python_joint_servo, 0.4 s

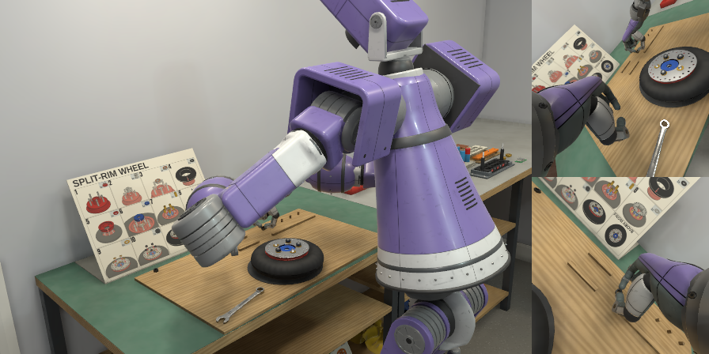R joints 45 20 -43 80 21 -57 23, 544 -88 38, 0 0 -100, 96 27 0, 2, tips 18 33 107, 19 57 108, 6 44 68, -10 41 61. L joints 25 66 -40 129 39 -52 27, 357 196 122, 0 0 -100, -86 51 0, 9, tips 17 -30 106, 18 -64 108, 6 -43 74, -10 -40 66. Torso joints 516. Base. Camera -591 967 709, 69 -65 -31, -70 -71 -5
right.servo_j([0.781, 0.351, -0.754, 1.390, 0.370, -1.002, 0.406])
right.gripper.move(0.002)
right.move_thumb(0.018, 0.033, 0.107)
right.move_index(0.019, 0.057, 0.108)
right.move_middle(0.006, 0.044, 0.068)
right.move_ring(-0.010, 0.041, 0.061)
left.servo_j([0.430, 1.151, -0.690, 2.254, 0.685, -0.905, 0.468])
left.gripper.move(0.009)
left.move_thumb(0.017, -0.030, 0.106)
left.move_index(0.018, -0.064, 0.108)
left.move_middle(0.006, -0.043, 0.074)
left.move_ring(-0.010, -0.040, 0.066)
torso.move(0.516)
base.move(0.000, 0.000, 0.000)

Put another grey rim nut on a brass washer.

right.servo_j([0.733, 0.461, -0.815, 1.631, 0.541, -1.035, 0.214])
right.gripper.move(0.000)
right.move_thumb(0.018, 0.037, 0.105)
right.move_index(0.019, 0.054, 0.107)
right.move_ring(-0.010, 0.041, 0.060)
left.servo_j([0.430, 1.151, -0.690, 2.254, 0.684, -0.905, 0.469])
left.move_middle(0.006, -0.044, 0.074)
